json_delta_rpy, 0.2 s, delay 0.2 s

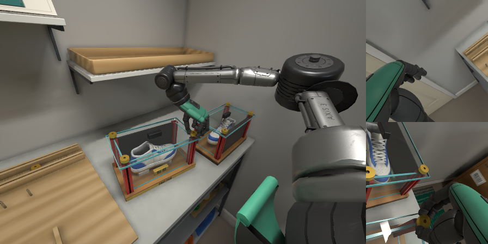R 423 -415 177, 1 -2 -100, -72 -69 0, 16, tips 16 29 124, 24 59 125, 6 60 125, -10 43 56, -22 42 51. L 444 426 421, 0 1 -100, -100 0 0, 96, tips 15 12 123, 21 -106 124, 4 -106 125, -13 -107 122, -28 -104 102. Base. Head -42 26. Camera 128 -62 494, 61 -60 -52, -66 -75 9

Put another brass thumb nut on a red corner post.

{"right": {"position": {"x": 0.9, "y": -0.4, "z": 0.0}, "rotation": {"roll": -0.1, "pitch": 0.2, "yaw": 18.1}, "grip": 0.22, "thumb": {"thumb_x": -0.1, "thumb_y": -2.4, "thumb_z": 0.4}, "index": {"index_x": 0.2, "index_y": 2.4, "index_z": 0.2}, "middle": {"middle_x": 0.0, "middle_y": 2.1, "middle_z": 0.2}}}
